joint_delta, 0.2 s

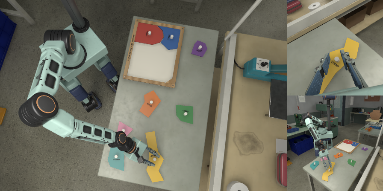R joints 39 58 40 104 11 -11 123, 697 -4 69, 67 24 -70, 33 -94 0, 38. Torso joints 376. Camera 570 21 1164, -15 13 -98, 63 78 1

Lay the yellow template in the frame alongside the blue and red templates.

R498506499497499497498500
